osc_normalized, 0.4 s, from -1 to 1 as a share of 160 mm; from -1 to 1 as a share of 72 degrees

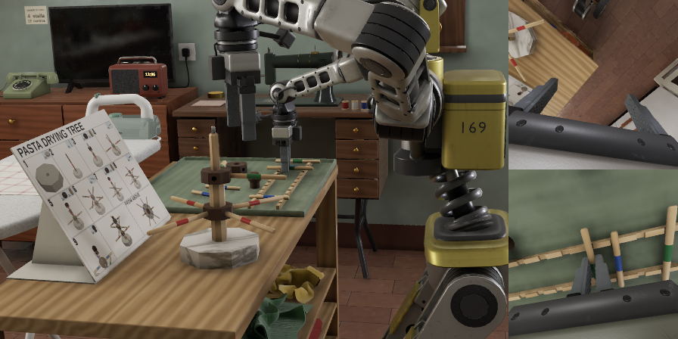R 413 -602 832, 0 0 -100, -2 -100 0, 9. L 300 345 1135, 0 0 -100, -42 91 0, 110. Base. Camera -19 1634 1391, 22 -95 -24, -98 -22 -4

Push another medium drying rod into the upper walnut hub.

[-0.063, 0.345, 0.374, 0.001, 0.020, -0.089, 1.00, 0.000, 0.000, 0.000, 0.000, 0.000, 0.000, -1.00, 0.000, 0.000, 0.000]
